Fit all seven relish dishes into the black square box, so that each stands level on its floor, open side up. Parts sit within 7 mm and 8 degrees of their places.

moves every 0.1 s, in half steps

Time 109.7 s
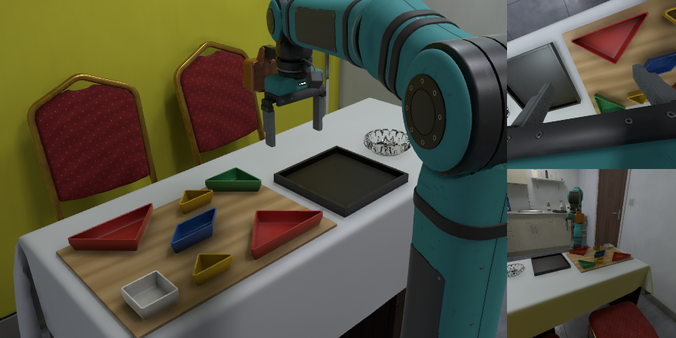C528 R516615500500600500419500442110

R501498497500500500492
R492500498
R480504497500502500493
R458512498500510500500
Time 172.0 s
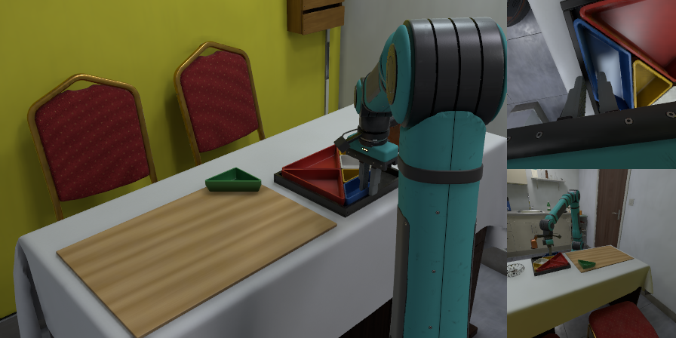C528 R560663526499600502435497576026

R499498498
hold
hold
R501486497
R499470498
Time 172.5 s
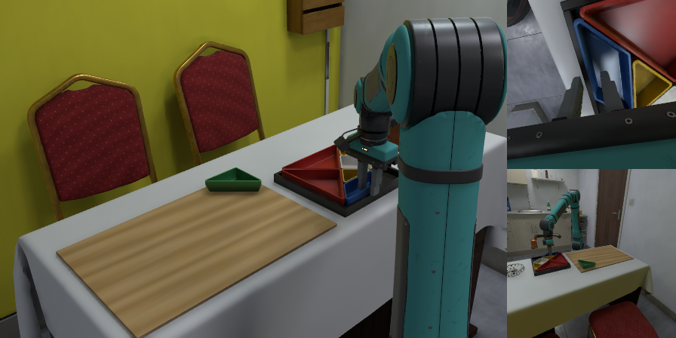C528 R560663526499600502435497576026

R489444501
R472426506
R436432516
R404450524
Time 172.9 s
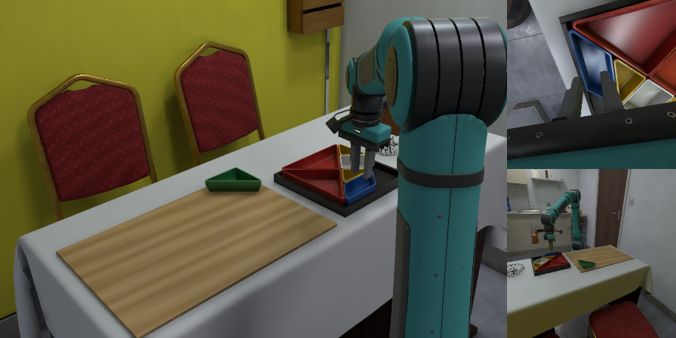C528 R554652528499600502435497576026

R379476533
R373488534497500499500
R371496535
R371498535
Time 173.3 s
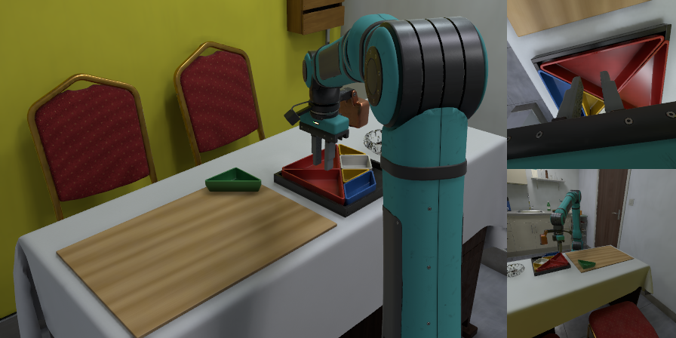C528 R532650535500600501435499576026

R369498536
R368498534
R368498534500500500500
R371500535
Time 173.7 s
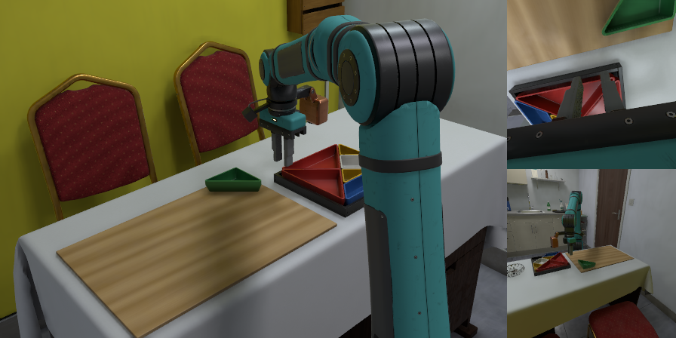C528 R509650542500600501435500576026

R371502535
R373504534498500501500
R376508532
R385510532
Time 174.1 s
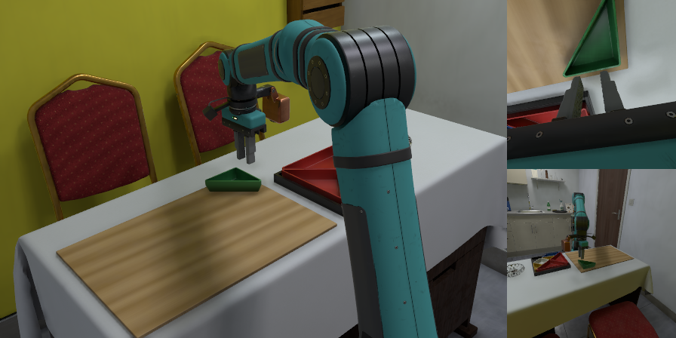C528 R487651548501600500435501576026

R410512523
R438508515
R467502506
hold
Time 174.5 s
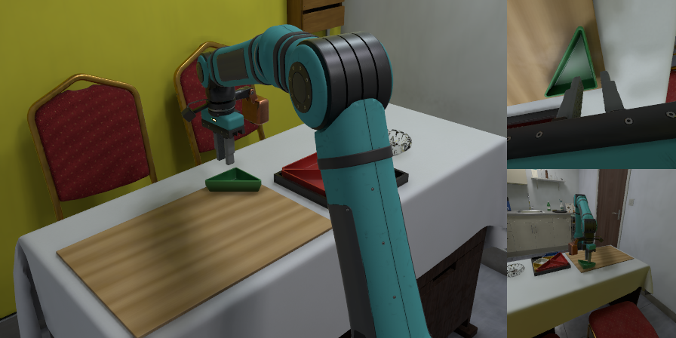C528 R476653551500600500435500576026

hold
hold
R499510498
R499522498
R501538497
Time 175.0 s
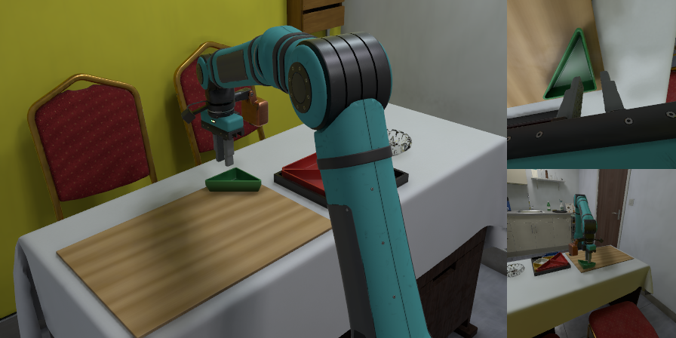C528 R476655551500600500435500576026

R501544497
R501540497
R499530498
R499516498
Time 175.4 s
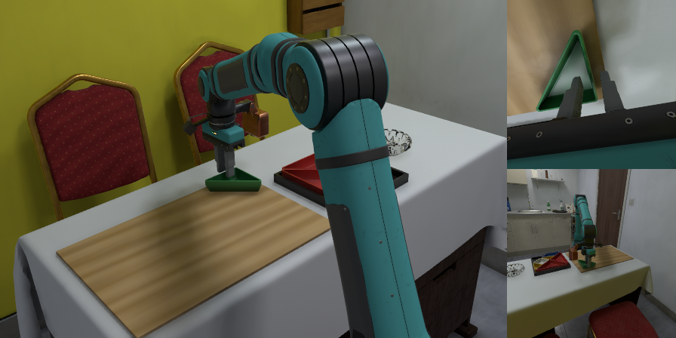C528 R476662551500600500435500576026

hold
hold
R501496497500500500474
hold
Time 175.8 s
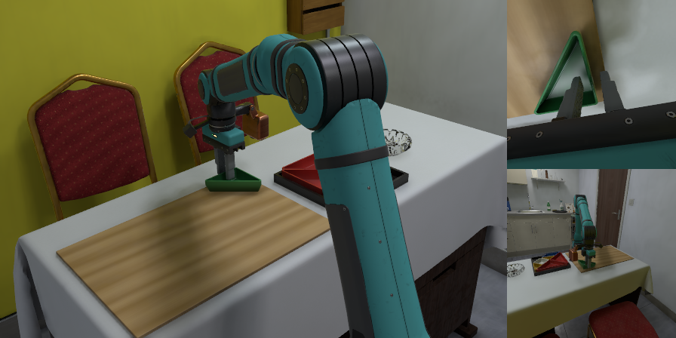C528 R476663551500600500435500576021

hold
R499498498
hold
hold
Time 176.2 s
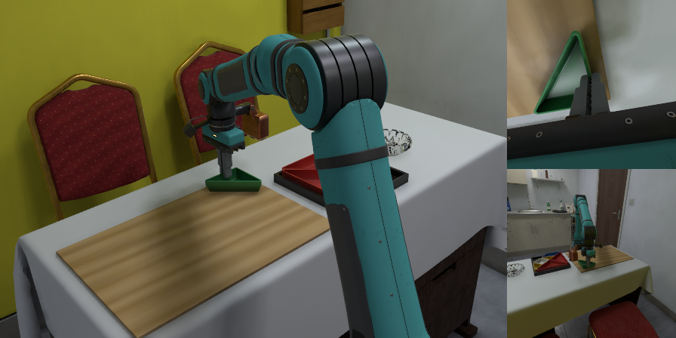C528 R476663551500600500434500576004

R499486498
R501470497
R504438498
R512416498500502500500
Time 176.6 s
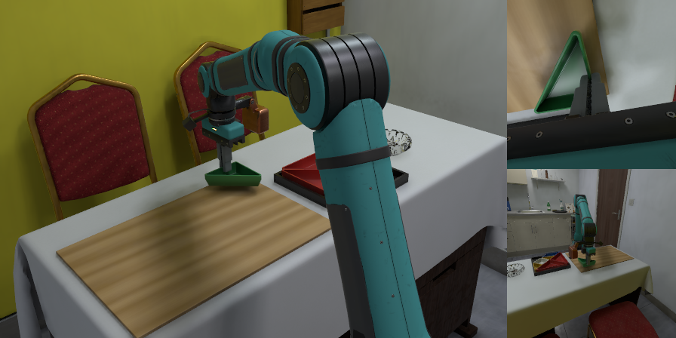C528 R476657551500600500435500576003

R543416500500514500500
R575434501500528500500
R598462502500540500500
R603482502500544500500
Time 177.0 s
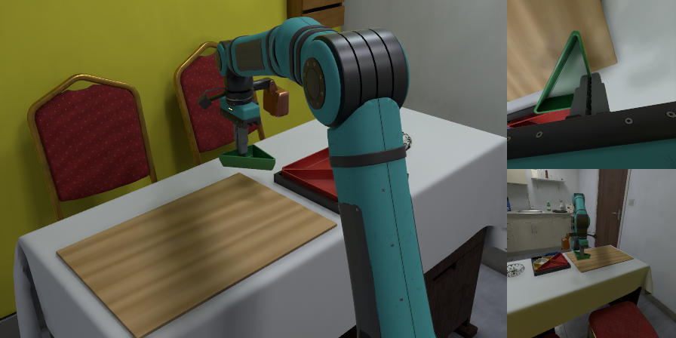C528 R489647552499600500449500586003

R603492502499546498500
R603496502501548497500
R603496502501548497500
R603496502502546499500
